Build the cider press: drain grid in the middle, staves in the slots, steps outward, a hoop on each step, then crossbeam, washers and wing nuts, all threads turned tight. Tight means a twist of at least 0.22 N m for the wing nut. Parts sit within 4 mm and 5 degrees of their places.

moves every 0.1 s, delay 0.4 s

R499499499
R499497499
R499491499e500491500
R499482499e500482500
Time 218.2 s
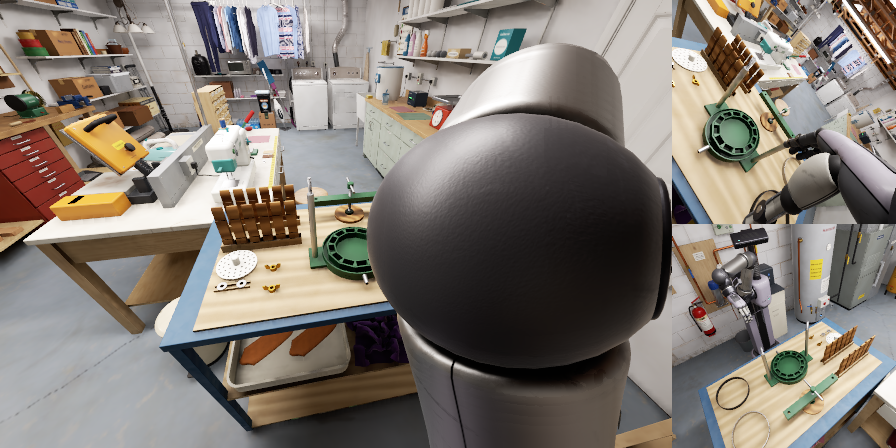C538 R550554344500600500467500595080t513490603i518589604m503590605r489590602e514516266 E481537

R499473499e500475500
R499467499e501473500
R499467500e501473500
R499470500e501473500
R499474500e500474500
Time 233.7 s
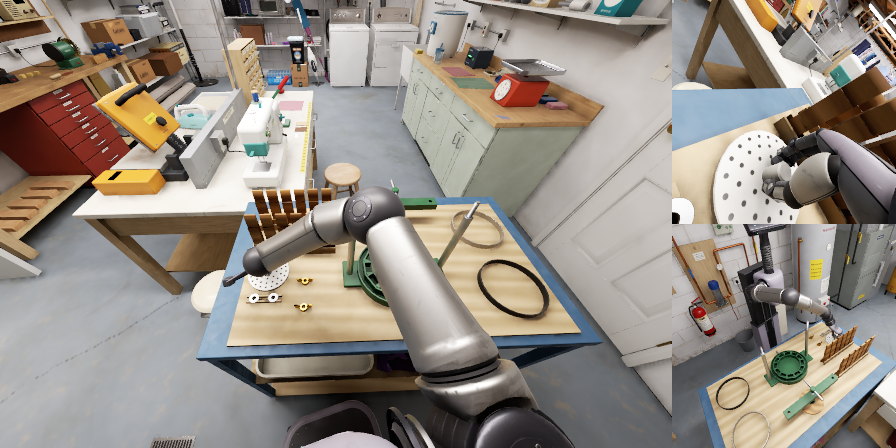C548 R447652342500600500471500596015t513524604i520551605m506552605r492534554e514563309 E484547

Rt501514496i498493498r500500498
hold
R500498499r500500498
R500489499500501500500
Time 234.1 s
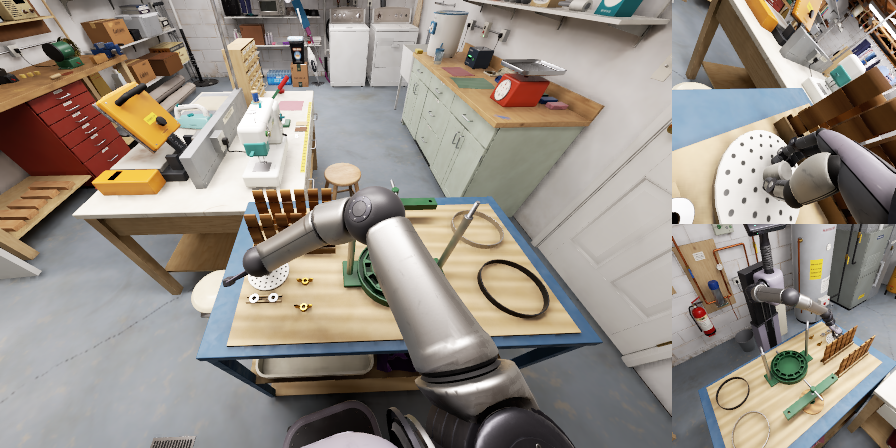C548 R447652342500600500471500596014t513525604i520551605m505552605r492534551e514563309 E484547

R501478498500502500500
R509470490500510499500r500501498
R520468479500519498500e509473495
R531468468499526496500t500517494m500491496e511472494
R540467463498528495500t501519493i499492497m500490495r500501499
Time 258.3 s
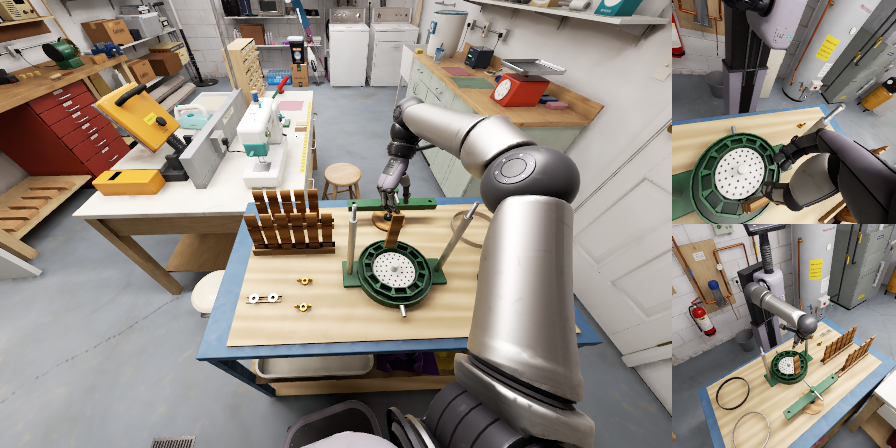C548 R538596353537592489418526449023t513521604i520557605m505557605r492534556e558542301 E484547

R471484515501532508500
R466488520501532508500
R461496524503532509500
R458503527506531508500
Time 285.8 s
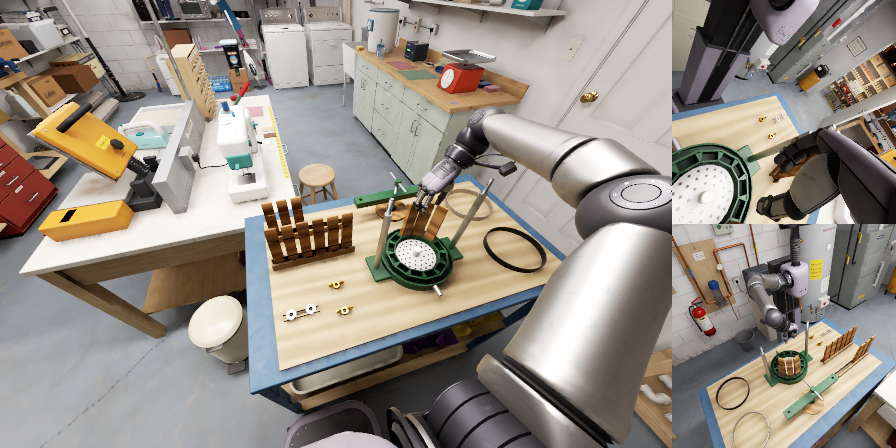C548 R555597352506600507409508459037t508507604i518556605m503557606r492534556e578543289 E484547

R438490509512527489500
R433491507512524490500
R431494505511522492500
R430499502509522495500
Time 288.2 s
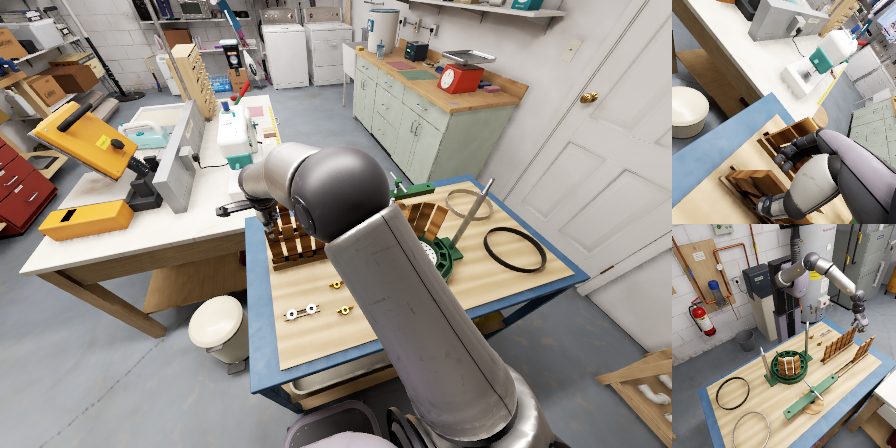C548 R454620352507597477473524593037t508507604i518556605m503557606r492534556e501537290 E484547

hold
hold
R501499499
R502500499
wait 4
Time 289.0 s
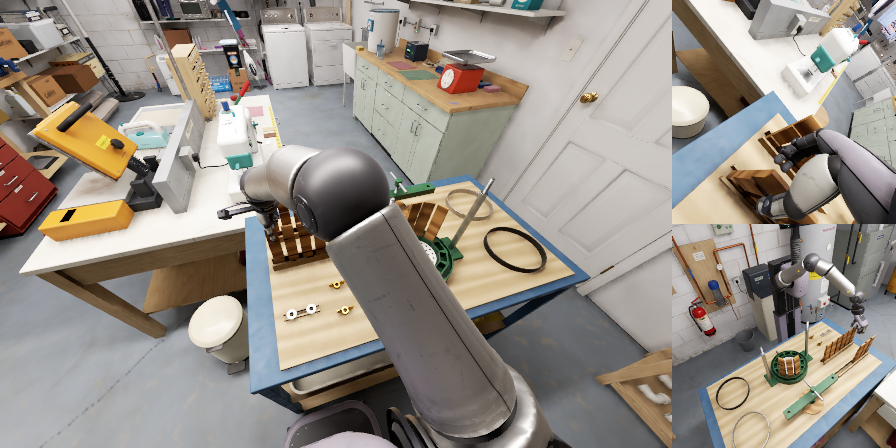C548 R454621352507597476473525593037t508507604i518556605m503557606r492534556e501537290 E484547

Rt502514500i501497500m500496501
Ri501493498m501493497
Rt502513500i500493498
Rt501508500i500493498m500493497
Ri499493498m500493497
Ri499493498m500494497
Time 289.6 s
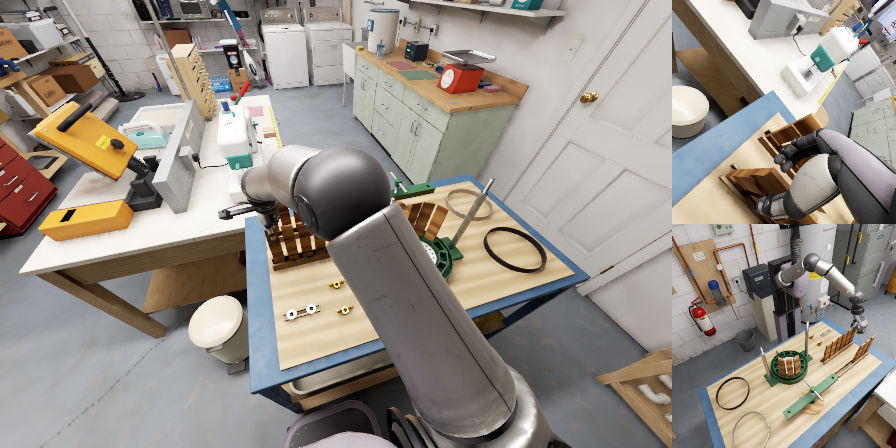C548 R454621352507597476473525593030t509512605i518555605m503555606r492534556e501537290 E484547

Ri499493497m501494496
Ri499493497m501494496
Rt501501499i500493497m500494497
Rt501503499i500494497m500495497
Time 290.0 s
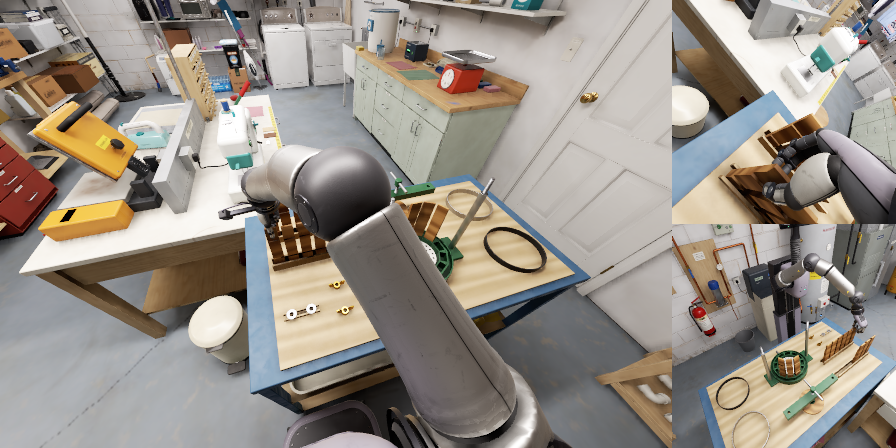C548 R454621352507597476473525593010t511523605i518545602m503545601r492534556e501537290 E484547

Rt502504498i500494496m500494496
Rt502506499i499494497m501494496
Rt503508499i499494497m500494496
R500497499m501495496
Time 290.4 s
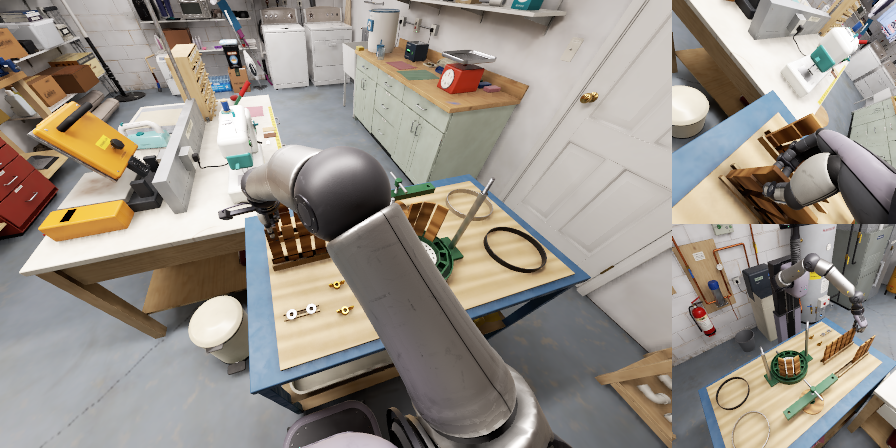C548 R454621352507597476473525593006t511520605i518539600m504540598r492534556e501537290 E484547

R500487499
R500475498
R500466491500501499500e510483492
R500463482499501498500
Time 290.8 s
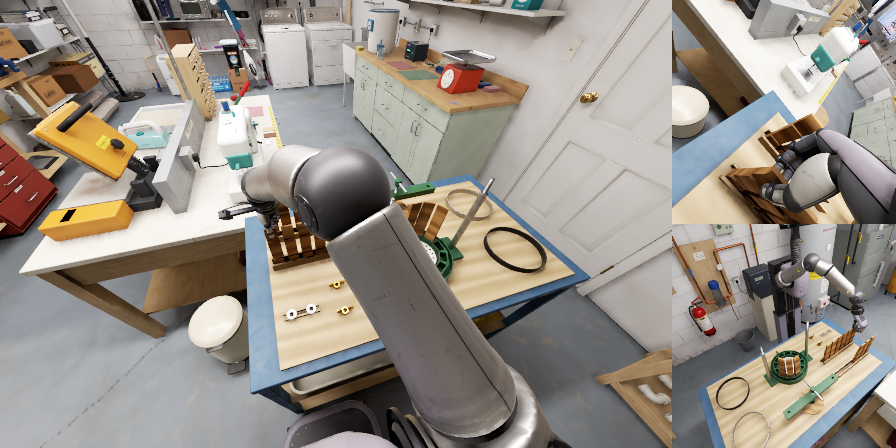C548 R454621352507597476473525593005t513518605i518537599m504536596r492534556e501537290 E484547

R502462466498501496500
R504461453498502494500e511467469
R510461445497504493500e517465466
R516461443497506493500e524466467
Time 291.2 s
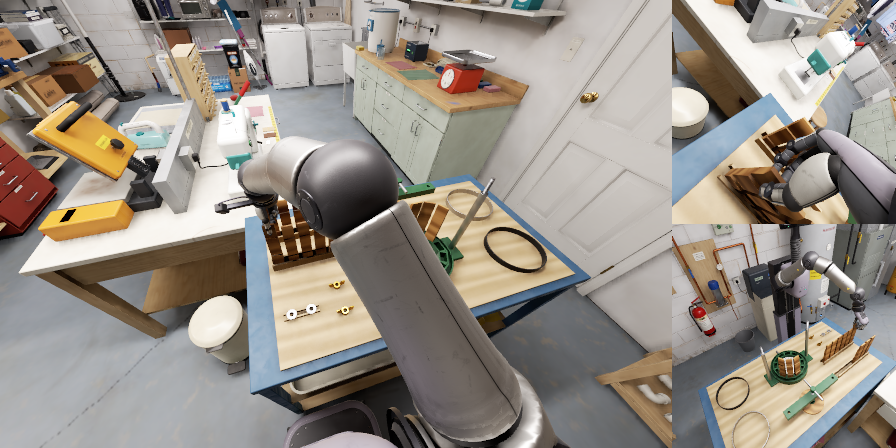C548 R454613351507597476473525593005t513518605i519537599m504536595r492534556e504532287 E484547

R526462447497509493500e529469468
R535464452497513492500e530472466
R546467461497519492500e534476469
R555471469497524493500e540480477
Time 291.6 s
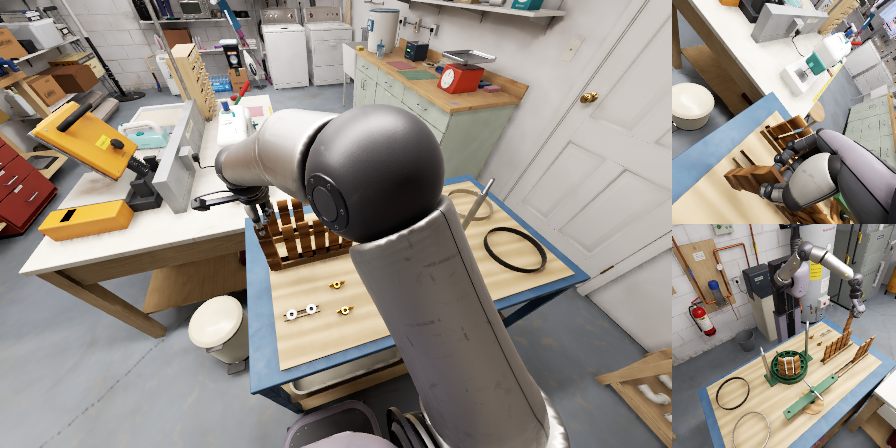C548 R458598333513595473479529593005t513518605i519536599m504535595r492534556e509520277 E484547

R562477480498529494500e548486488
R567482489498532495500e553492498
R569487498498534496500e555498506
R569490504498534496500e555503510
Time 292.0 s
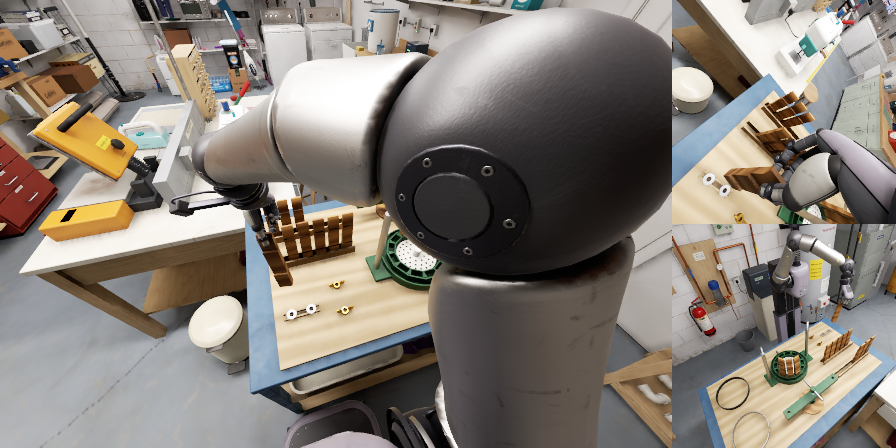C548 R472587319516593468500533595005t513518605i519536599m504535595r492534556e520511266 E484547

R568494509499535496500e554509514
R566497512499535497500e552513515
R563500516500535497500e542512511
R560503518500535498500e530509506
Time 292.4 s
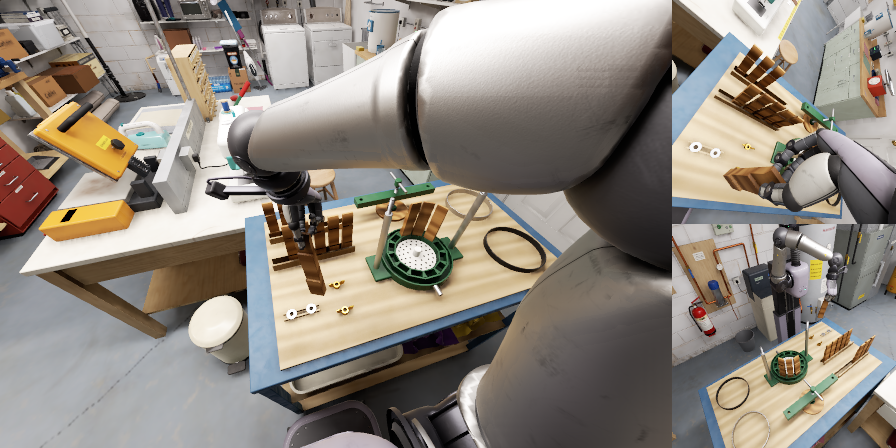C548 R491582316507592462533534588005t513518605i519536599m504535595r492534556e539509266 E484547

R556505520501535498500e519506503
R553506522501535498500e513506504
R549508524502535498500e507506508
R545510526502535499500e504507512
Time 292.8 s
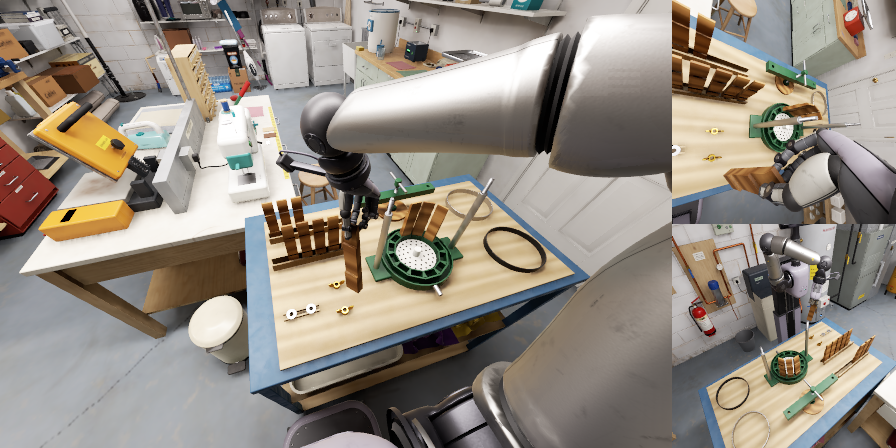C548 R513580320494592461566533567005t513518605i519536599m504535595r492534556e554513269 E484547

R539513527503535499500e500507516
R534515529504535498500e497509520
R528517531505534497500e494511524
R524519533506534497500
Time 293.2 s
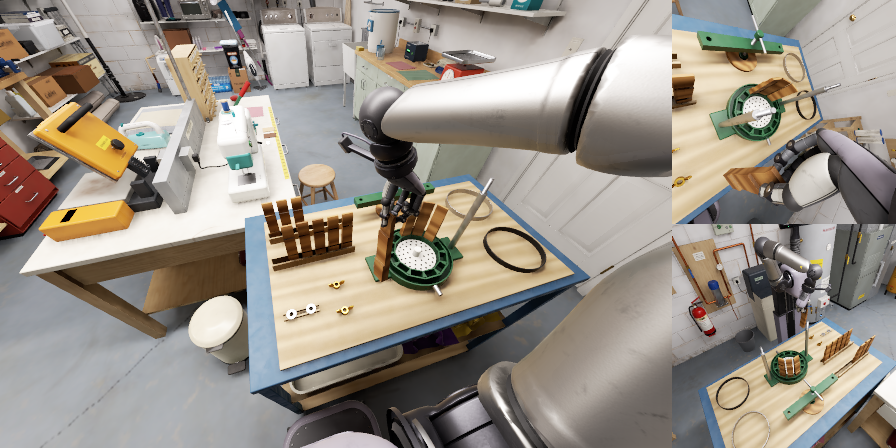C548 R532583328480593468589531534005t513518605i519536599m504535595r492534556e558515272 E484547

R518521534507533497500
R514523535507533496500
R509525536507533495500
R505527537507534494500
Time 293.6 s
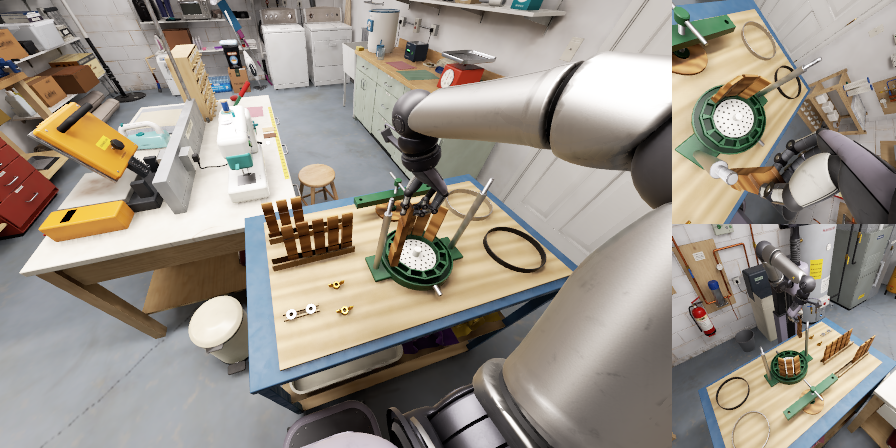C548 R544589341471594485596528492005t513518605i519536599m504535595r492534556e556519280 E484547

R501527536507533494500e481530535
R500526533507530494500
R503522524505522496500
R506517515503513498500
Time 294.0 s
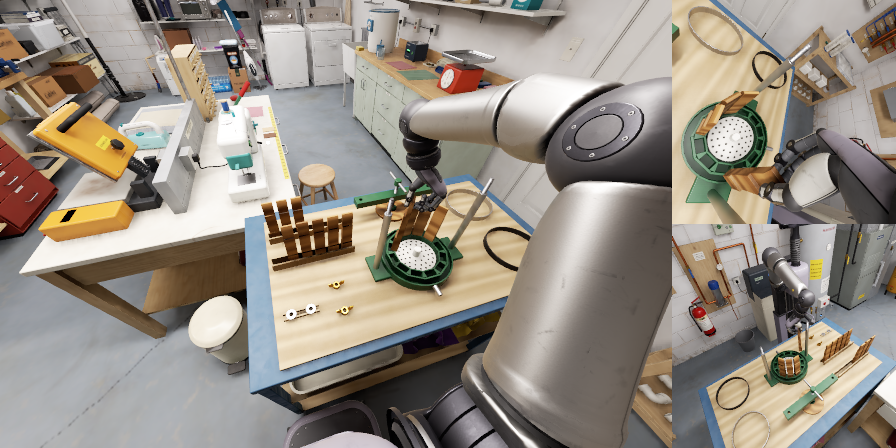C548 R548597352473596501588526461005t513518605i519536599m504535595r492534556e550526291 E484547

R506510506501506499500
hold
hold
hold
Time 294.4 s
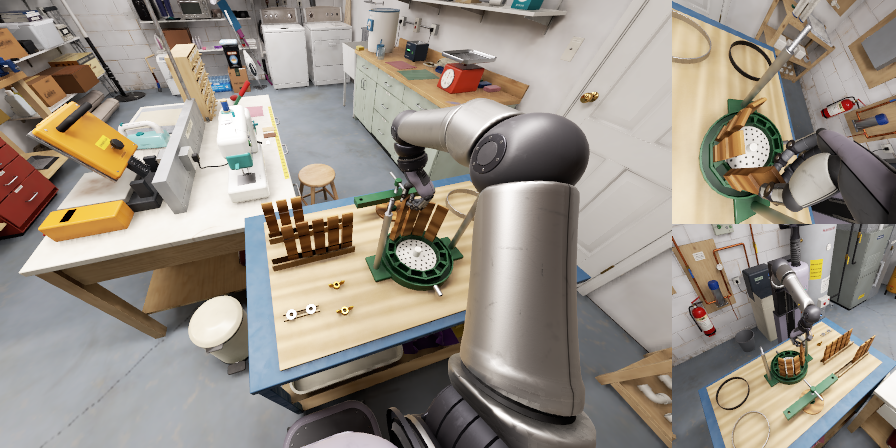C548 R550607364482597516571524434005t513518605i519536599m504535595r492534556e545535300 E484547

hold
hold
R499498499
hold
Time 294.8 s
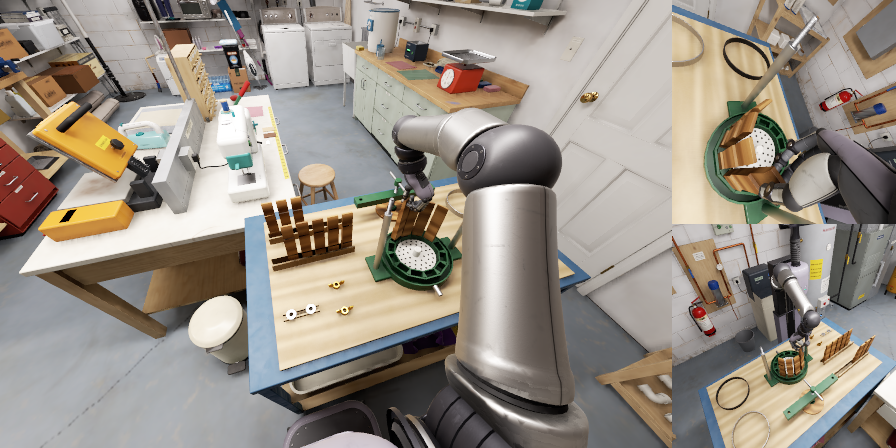C548 R551608365483597517570524433005t513518605i519536599m504535595r492534556e545537301 E484547

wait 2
R500502498500495501500
R502504498499491501500
R502505498499491501500
R501504498
R500505499
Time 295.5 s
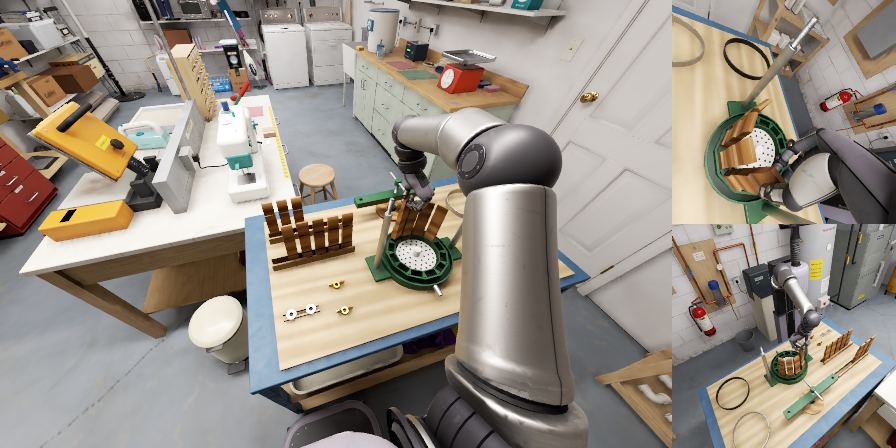C548 R551608365483597517570524433005t513518605i519536599m504535595r492534556e545537301 E484547

R499506499
R500509498
R500512498
R500514498
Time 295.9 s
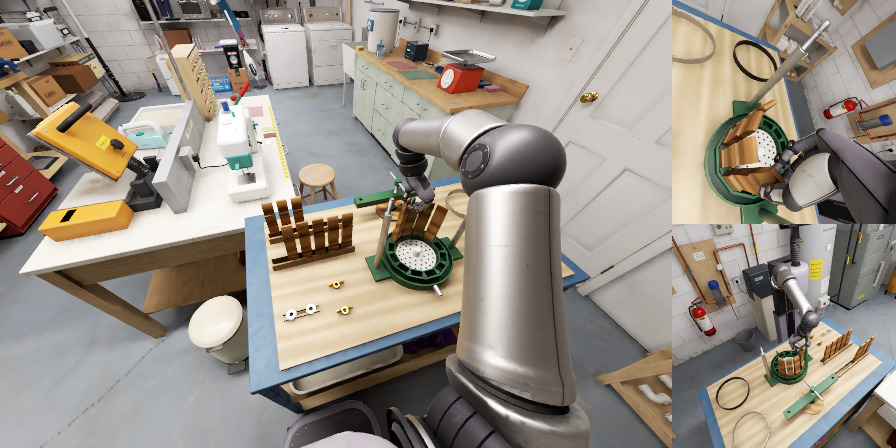C548 R551610364480597514576524439005t513518605i519536599m504535595r492534556e546537301 E484547

R499514498
R499509498
R499504499
hold
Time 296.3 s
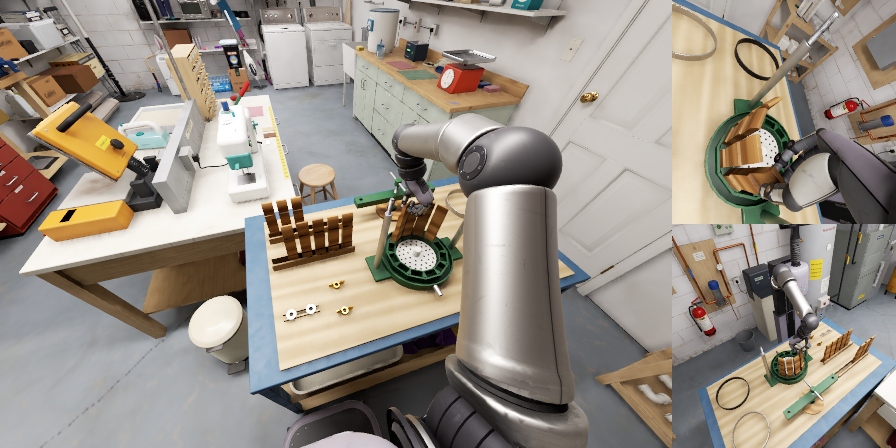C548 R552614364480597514576524439005t513518605i519536599m504535595r492534556e546538302 E484547

hold
Rt498494500i502505503m499505504
Rt497485499i501506503
Ri502506503m499506504
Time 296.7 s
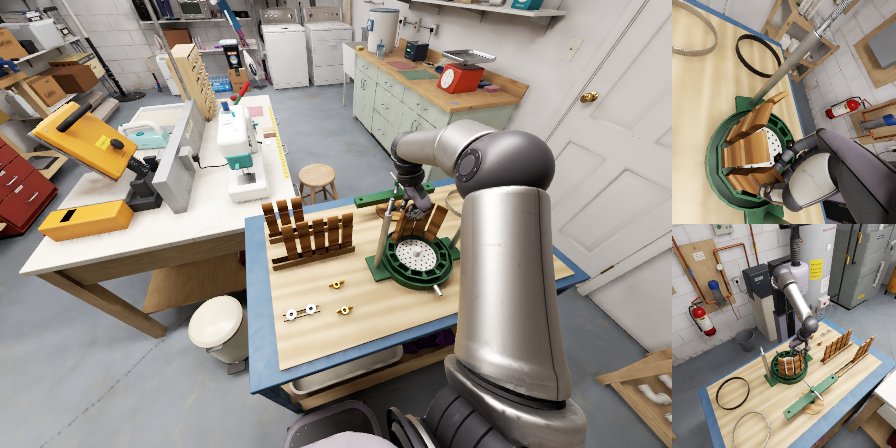C548 R552617364480597514576524439005t513518605i518536599m504535594r492534556e546539303 E484547

Rt498487499i501506502m499506504
Rt500497500i501506502m500506504
Rt500501500i501506502m500506504
Ri500506502m500507503
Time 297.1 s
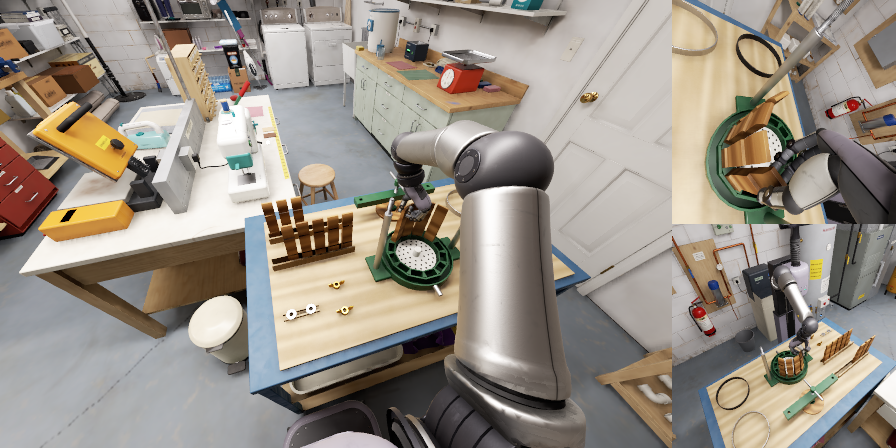C548 R552617364480597514576524439020t511507605i520541601m503540598r492534556e546539303 E484547

Rt500502500i500506502m500506503
Rt500502500i500506501m500506502
Ri499505501m500506502
Ri499505501m500505501
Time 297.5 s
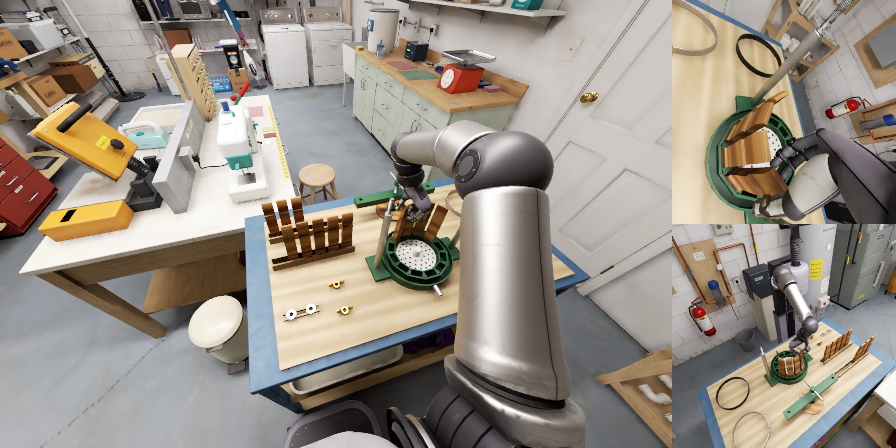C548 R552617364480597514576524439030t511504605i521548604m503547602r492534556e546539303 E484547

Rm500504501
Ri498502500
hold
Rt502506500i500501500m502502500
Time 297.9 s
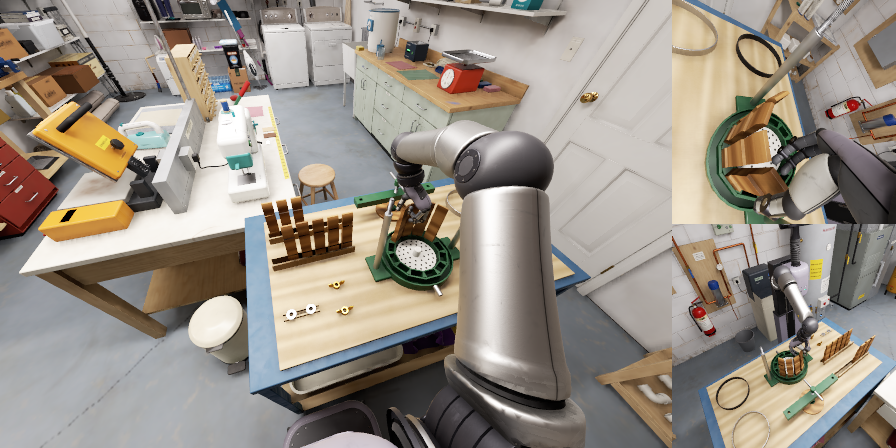C548 R552617364480597514576524439035t511506605i520555605m503554605r492534556e546539303 E484547

R499490499t502514500
R499479499t502514500
R497473499500494499500t501505499i501498499m501498499e502490493
R494476499500487498500t500502500i501500500m501500500
R485477500500478497500t500502500
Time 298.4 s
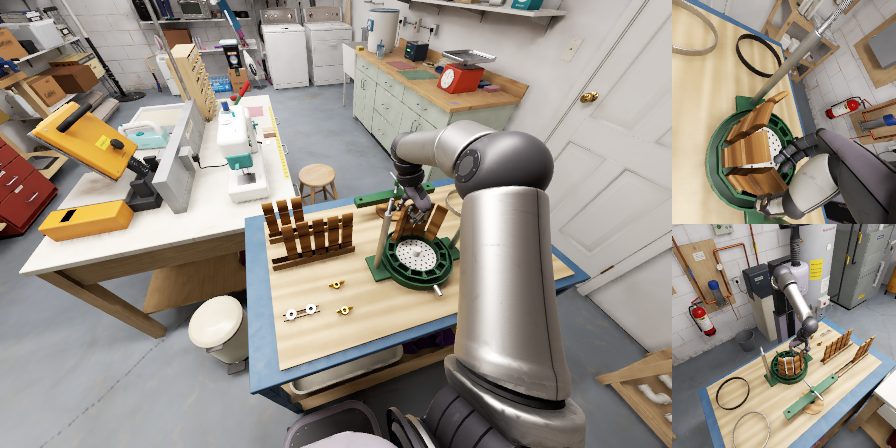C548 R552616364480597514576524439031t512514605i519557606m505557605r492534556e546539303 E484547

R474476501500473496500
R462472502501469495500t500503500i500501500
R455471502502468495500
R450471503502467495500
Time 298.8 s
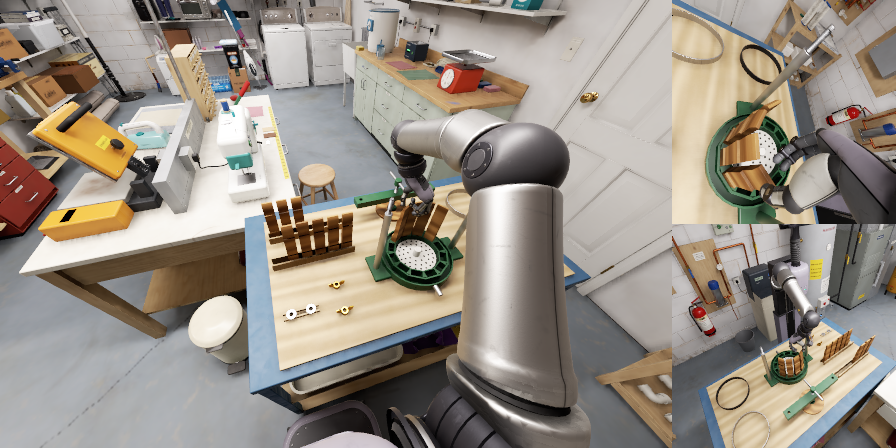C548 R549607364480597510585522453025t513519605i520557606m506557605r492534556e545535300 E484547

R448474504502468496500e481488490
R446478505502468496500
R446483506502468497500
R447488506502467497500
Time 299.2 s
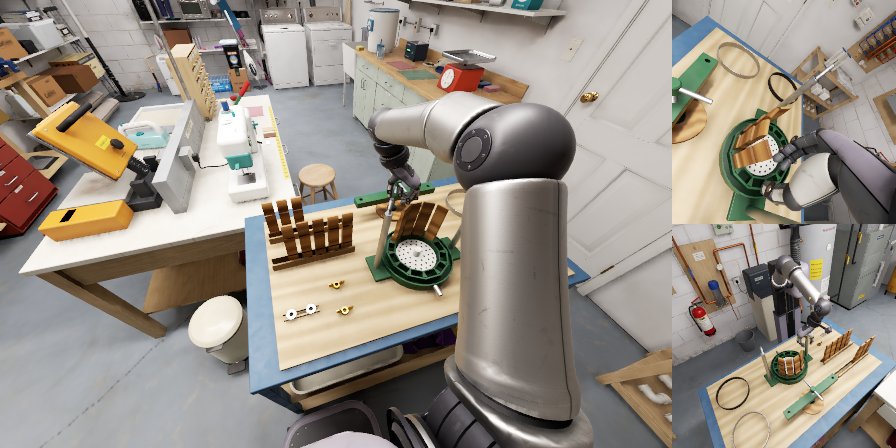C548 R536599365483598506597518484024t513521605i520557605m506557605r492534556e538529296 E484547

R448493507502467498500
R450498507502468498500
R451502508501468498500e486506504
R451507509501468497500e487509506
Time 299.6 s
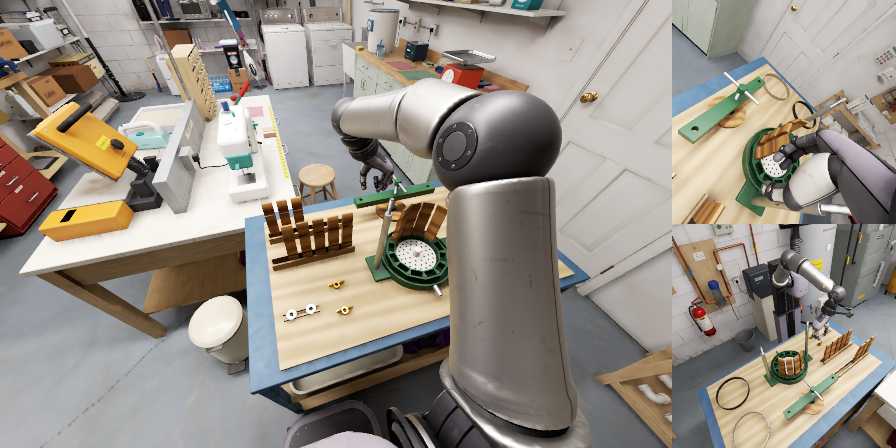C548 R516592368486599501595513528024t513521605i520557605m506557605r492534556e531526293 E484547

R450510509501467497500
R449514509501468497500
R448516509501468498500
R447519509502468498500
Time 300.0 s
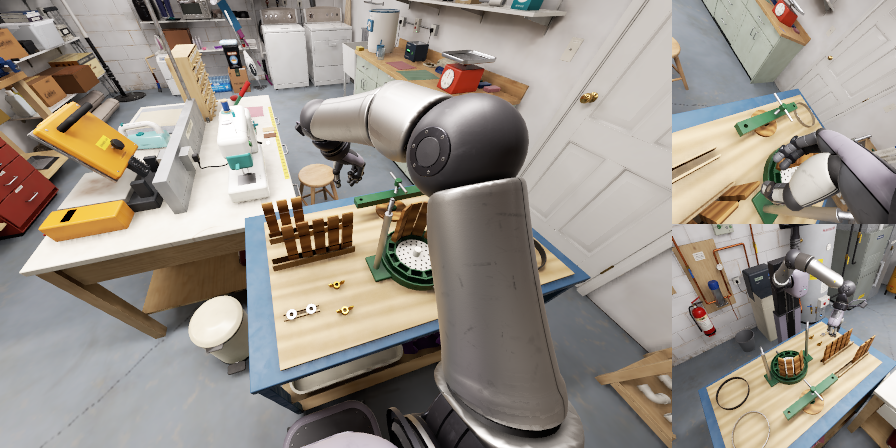C548 R499594371489599497578510562024t513521605i520557605m506557605r492534556e526528294 E484547

R447521509502467498500
R448523509502467497500
R450524508502468497500
R456523507503468498500
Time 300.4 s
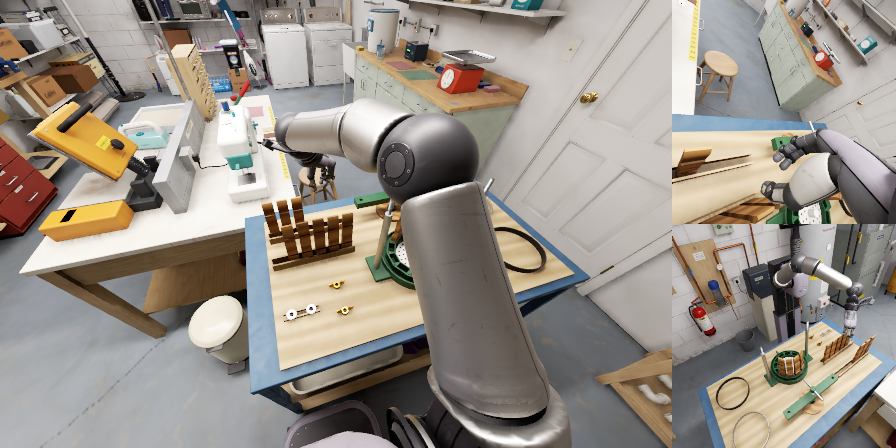C548 R484599374494600495553508585024t513521605i520557605m506557605r492534556e519534297 E484547

R462520505503468499500e496523511
R472516503503468500500
R481513502503469500500
R489511501503475501500
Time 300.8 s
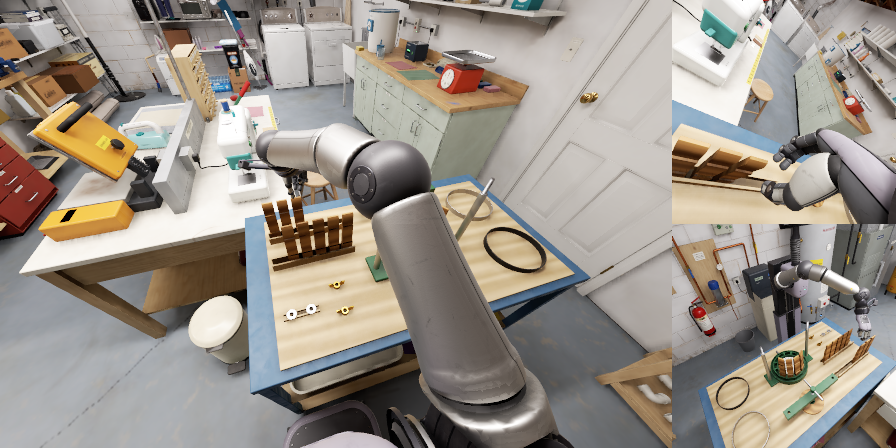C548 R466607377499600496516504599024t513521605i520557605m506557605r492534556e513543301 E484547

R495512499502483501500
R498516498501491500500
R499519498
R500516499
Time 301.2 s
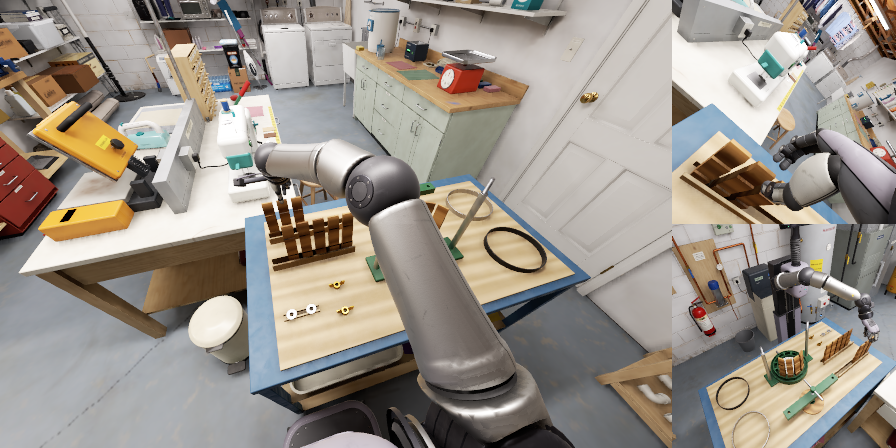C548 R458612379500600499479501598024t513521605i520557605m506557605r492534556e515548304 E484547

hold
hold
hold
Rt500503500i498497500m498497500
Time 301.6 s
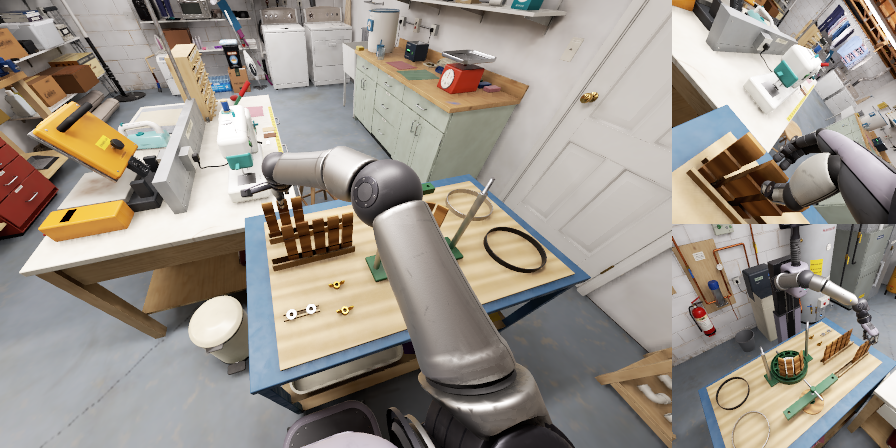C548 R458618379500600500472500596024t513521605i520557605m506557605r492534556e515550306 E484547

Rt500506501i498494499m498496501
Rt500506501i498493498
Rt500507500i499493498m499496500
Rt501508499i500493498m499496500
Ri500494498m499496500
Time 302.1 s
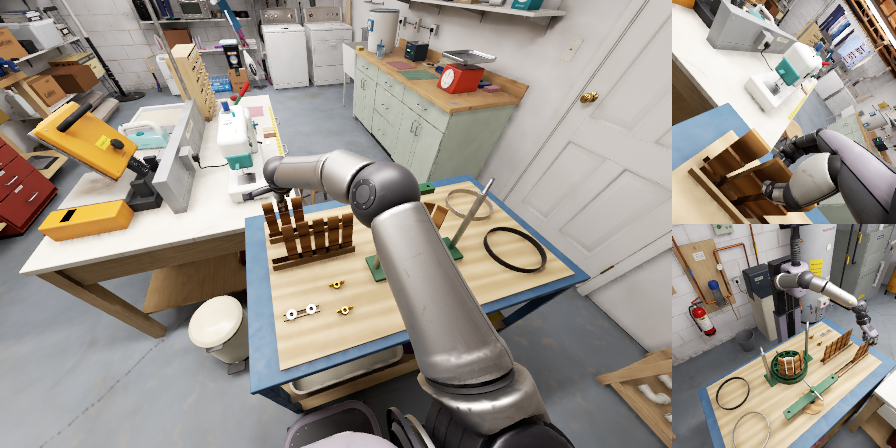C548 R458619379500600500472500596021t513522605i519556605m505556605r492534556e515550306 E484547

Rt500507499i500494498m500496500
Rt500510498i499493497m500496499
Rt500513496m501495498
Rt500514496m501494498
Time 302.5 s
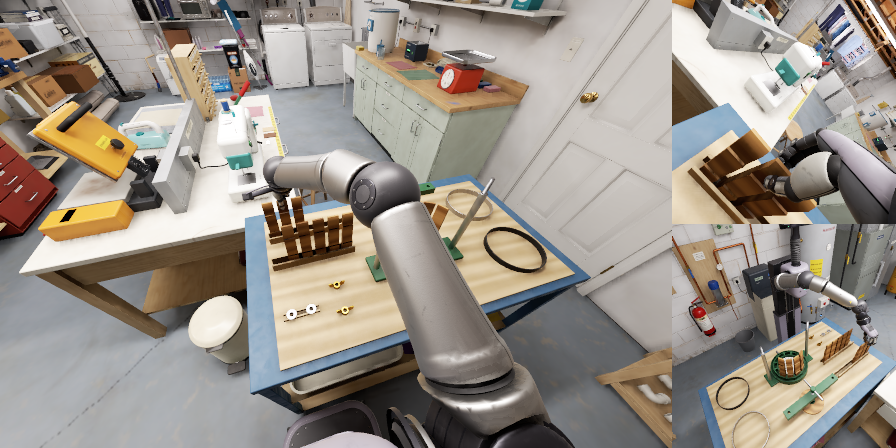C548 R458619379500600500472500596008t513529605i518549604m503551606r492534556e515550306 E484547

hold
hold
R499487499
R500476499500501500500
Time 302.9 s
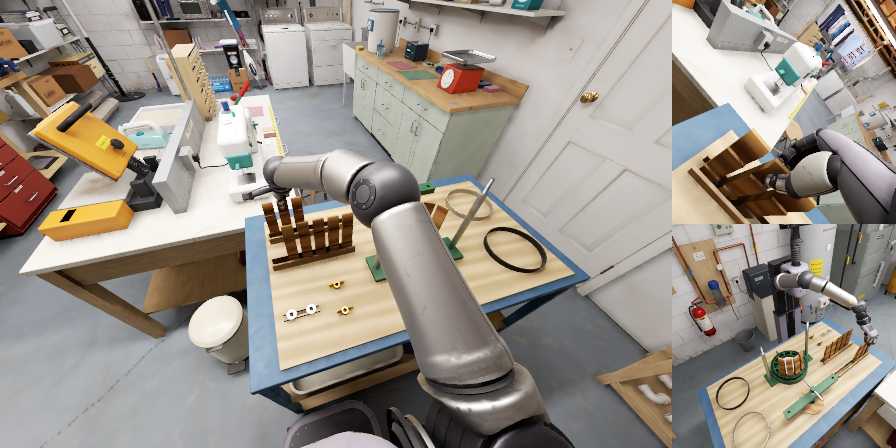C548 R458619379500600500472500596006t513530605i518548603m504550606r492534556e515550306 E484547

R501467497500505501500
R503466493500509501500
R507459483500515501500e503469485
R512452474500520501500e506460477
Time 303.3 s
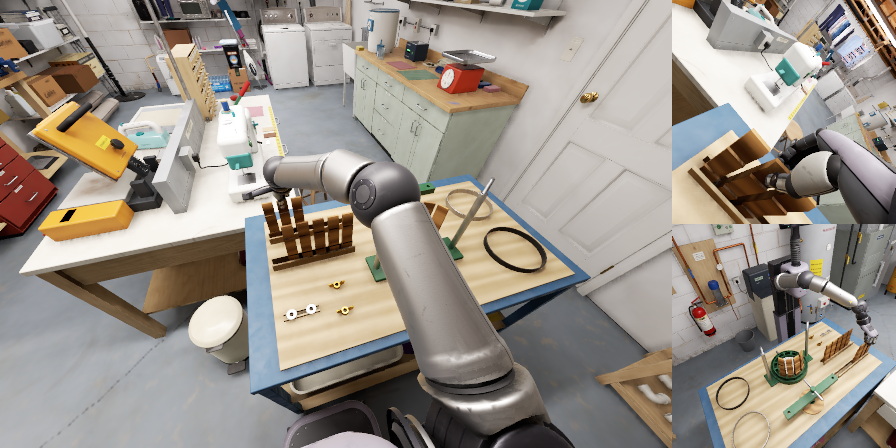C548 R458617379500600500472500596005t513531605i518548603m504549606r492534556e516549305 E484547

R516445467500521501500e510454472
R519443465500520501500
R520443464499518501500
R520444465499516501500
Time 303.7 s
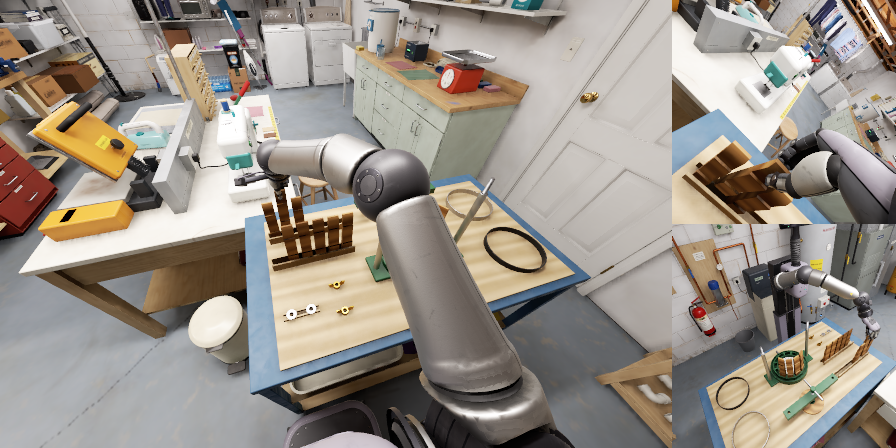C548 R459605376499600500484500599005t513530605i518548603m504549606r492534556e517539300 E484547

R521443465499515501500
R521443465499514501500e519472468
R522443466499514502500e519476469
R524444467499514502500e519479470
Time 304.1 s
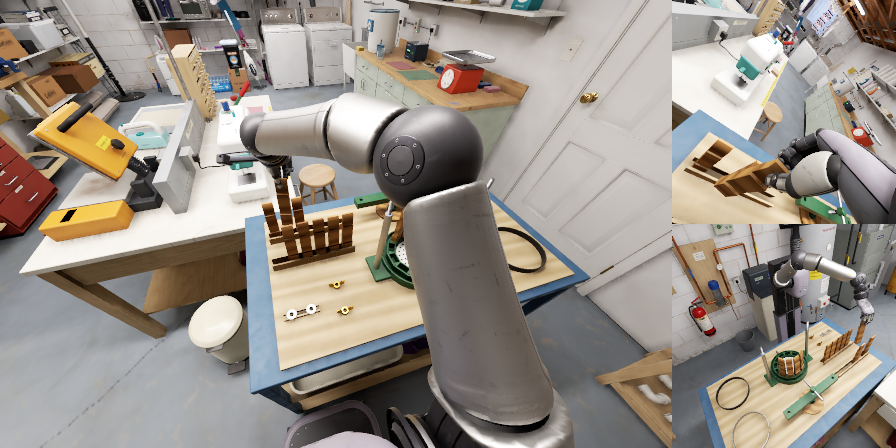C548 R466586364497600500507500600005t513530605i518548603m504549606r492534556e521524289 E484547

R525444469500514502500e517482470
R527444470500514502500e517485471
R531445474500515502500e516488474
R537448480499516502500e516490478
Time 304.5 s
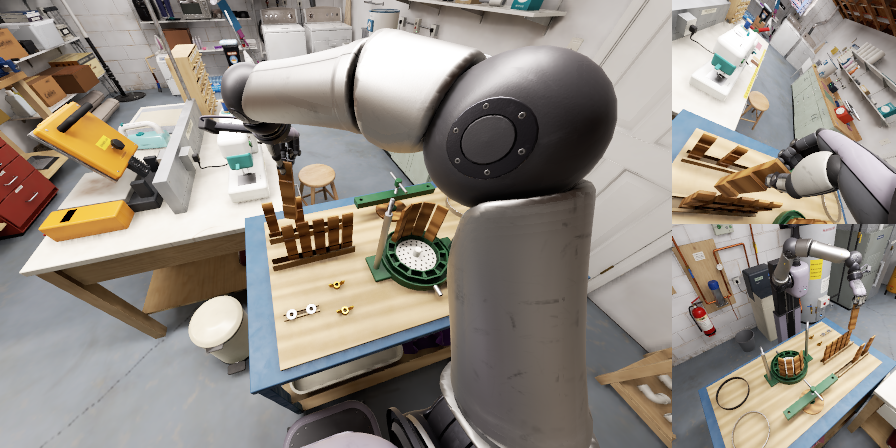C548 R473567353495600500525501597005t513530605i518548603m504549606r492534556e528515278 E484547

R545462494499518502500e516494488
R551480509499519503500e517498497
R552505523499520502500e515503507
R548523531499519501500e512506513
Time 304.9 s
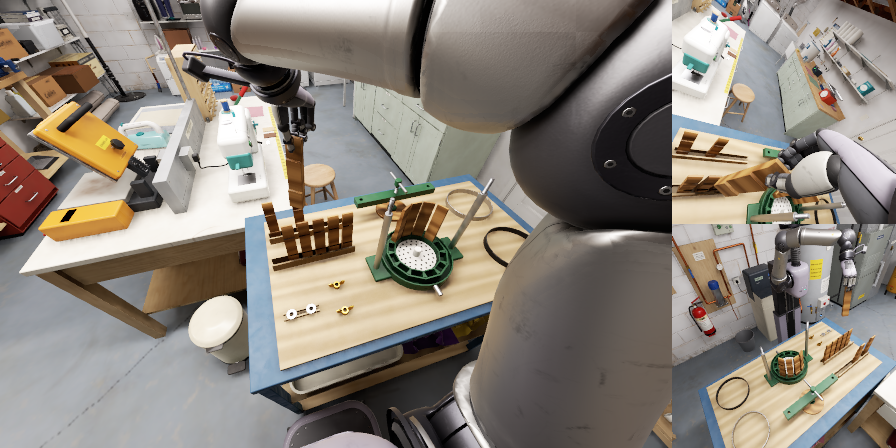C548 R483547343493600502541502591005t513530605i518548603m504549606r492534556e534510269 E484547

R543538532499519500500e508507517
R539546529499519499500e505508517
R538550522500522498500e502508516
R538552517499524498500
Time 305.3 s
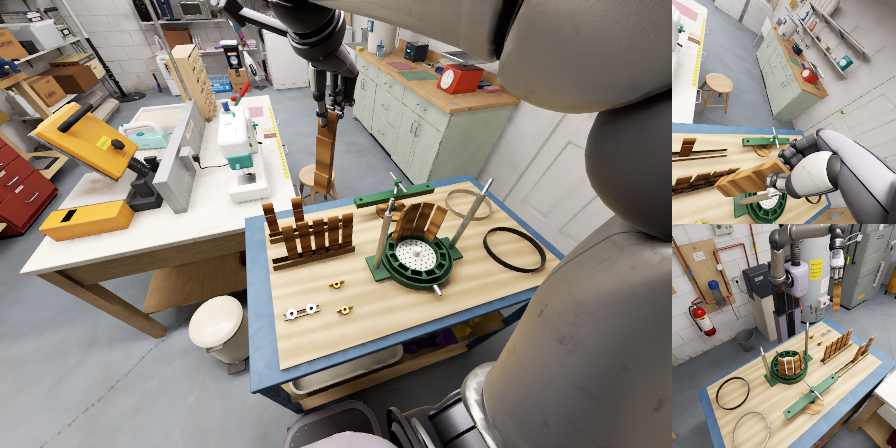C548 R500542347490599502561504579005t513530605i518548603m504549606r492534556e539511270 E484547

R538552512499526498500
R538553508499528497500
R538554504498529497500
R537554501498531497500e494514524
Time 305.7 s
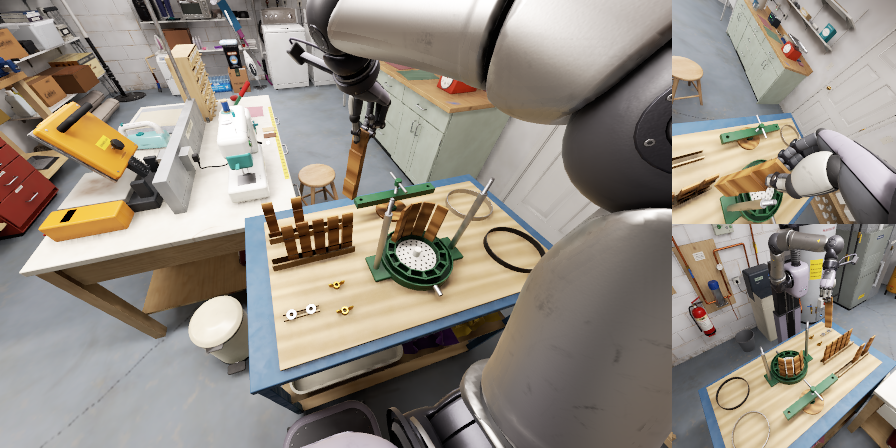C548 R516560357492600504580505559005t513531605i518548603m504549606r492534556e540513275 E484547

R536554498497532497500e496517527
R535554496497533497500e497521529
R532553495497532498500
R527550495498530498500
